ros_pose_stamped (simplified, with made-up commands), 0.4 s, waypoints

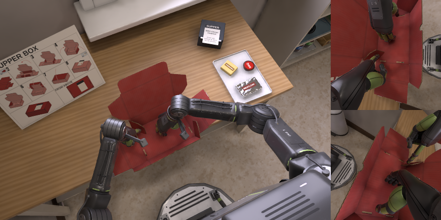R 444 -20 814, -8 -39 -92, 19 90 -40, 73, tips 15 3 125, 21 90 125, 4 91 125, -12 92 122, -28 92 108. L 442 194 853, -33 38 -87, -58 65 50, 0, tips 31 -83 87, 25 -146 94, 5 -40 64, -10 -38 58, -19 -33 60. Base. Camera 148 166 1885, 34 -17 -92, -42 -91 1
right_pose: {position: {x: 0.4442, y: -0.0202, z: 0.8138}, orientation: {x: -0.102, y: -0.974, z: 0.203, w: 0.021}}
right_gripper: {position: 0.0727}
right_thumb: {thumb_x: 0.0148, thumb_y: 0.0028, thumb_z: 0.1246}
right_index: {index_x: 0.0207, index_y: 0.0898, index_z: 0.1251}
right_middle: {middle_x: 0.0040, middle_y: 0.0912, middle_z: 0.1251}
right_ring: {ring_x: -0.0122, ring_y: 0.0915, ring_z: 0.1217}
right_little: {little_x: -0.0277, little_y: 0.0919, little_z: 0.1083}
left_pose: {position: {x: 0.4420, y: 0.1941, z: 0.8534}, orientation: {x: 0.343, y: -0.903, z: -0.242, w: 0.089}}
left_gripper: {position: 0.0000}
left_thumb: {thumb_x: 0.0306, thumb_y: -0.0834, thumb_z: 0.0871}
left_index: {index_x: 0.0254, index_y: -0.1458, index_z: 0.0941}
left_middle: {middle_x: 0.0052, middle_y: -0.0402, middle_z: 0.0637}
left_ring: {ring_x: -0.0095, ring_y: -0.0379, ring_z: 0.0585}
left_little: {little_x: -0.0194, little_y: -0.0328, little_z: 0.0604}
base: {forward: 0.0000, left: 0.0000, turn_left: 0.000}

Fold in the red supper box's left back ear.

right_pose: {position: {x: 0.4426, y: -0.0225, z: 0.8018}, orientation: {x: -0.104, y: -0.970, z: 0.219, w: 0.024}}
right_gripper: {position: 0.0891}
right_thumb: {thumb_x: 0.0152, thumb_y: 0.0025, thumb_z: 0.1241}
right_index: {index_x: 0.0199, index_y: 0.1142, index_z: 0.1195}
right_middle: {middle_x: 0.0040, middle_y: 0.0988, middle_z: 0.1260}
right_ring: {ring_x: -0.0122, ring_y: 0.0917, ring_z: 0.1217}
right_little: {little_x: -0.0278, little_y: 0.0927, little_z: 0.1083}
left_pose: {position: {x: 0.4493, y: 0.1680, z: 0.8443}, orientation: {x: 0.380, y: -0.891, z: -0.227, w: 0.095}}
left_thumb: {thumb_x: 0.0306, thumb_y: -0.0834, thumb_z: 0.0869}
left_index: {index_x: 0.0296, index_y: -0.1394, index_z: 0.1006}
left_middle: {middle_x: 0.0052, middle_y: -0.0402, middle_z: 0.0636}
left_ring: {ring_x: -0.0095, ring_y: -0.0377, ring_z: 0.0586}
left_little: {little_x: -0.0198, little_y: -0.0360, little_z: 0.0556}
base: {forward: 0.0000, left: 0.0001, turn_left: 0.000}
